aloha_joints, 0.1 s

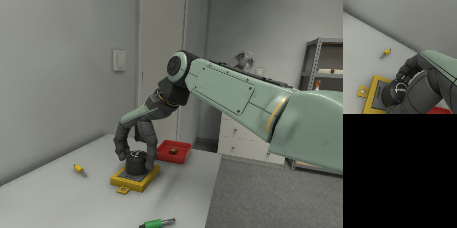R joints 58 -7 110 15 -68 -24, 368 -331 57, 0 0 -100, 82 -57 0, 65, tips 19 14 149, 31 98 150, 8 98 150, -13 49 79. Torso joints 784. Camera 288 161 296, -1 -97 -23, -100 -1 6
[1.006, -0.124, 1.914, 0.254, -1.195, -0.422, 0.57, 0.019, 0.014, 0.149, 0.031, 0.098, 0.150, 0.008, 0.098, 0.150, -0.013, 0.049, 0.079, 0.784]

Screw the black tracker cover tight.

[1.076, -0.072, 1.862, 0.427, -1.303, -0.740, 0.57, 0.019, 0.014, 0.149, 0.031, 0.098, 0.150, 0.008, 0.099, 0.150, -0.013, 0.049, 0.079, 0.784]
